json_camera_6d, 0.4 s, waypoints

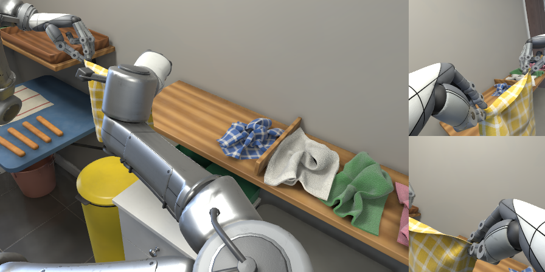R -138 -118 724, -25 25 93, 41 -85 34, 0, tips 18 45 134, 26 55 136, 7 51 136, -12 47 60. L -307 -203 815, 49 81 32, -85 53 -5, 0, tips 18 -44 133, 26 -56 135, 7 -55 134, -11 -46 61. Base. Camera 1637, 7 -80 -60
{"right": {"position": [-0.138, -0.118, 0.724], "rotation": [-0.874, -0.473, -0.112, 0.414, -0.845, 0.338], "gripper": 0.000, "thumb": [0.018, 0.045, 0.134], "index": [0.026, 0.055, 0.136], "middle": [0.007, 0.051, 0.136], "ring": [-0.012, 0.047, 0.060]}, "left": {"position": [-0.307, -0.203, 0.815], "rotation": [0.212, 0.250, -0.945, -0.846, 0.531, -0.049], "gripper": 0.000, "thumb": [0.018, -0.044, 0.133], "index": [0.026, -0.056, 0.135], "middle": [0.007, -0.055, 0.134], "ring": [-0.011, -0.046, 0.061]}, "base": [0.000, 0.000, 0.000]}

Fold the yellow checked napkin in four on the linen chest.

{"right": {"position": [-0.139, -0.088, 0.747], "rotation": [-0.872, -0.473, -0.127, 0.396, -0.833, 0.386], "gripper": 0.000, "thumb": [0.020, 0.067, 0.125], "index": [0.023, 0.042, 0.131], "middle": [0.005, 0.041, 0.130], "ring": [-0.011, 0.046, 0.060]}, "left": {"position": [-0.308, -0.173, 0.840], "rotation": [0.195, 0.237, -0.952, -0.869, 0.492, -0.055], "gripper": 0.000, "thumb": [0.020, -0.062, 0.126], "index": [0.023, -0.045, 0.131], "middle": [0.006, -0.048, 0.131], "ring": [-0.011, -0.046, 0.060]}, "base": [0.000, 0.000, 0.000]}
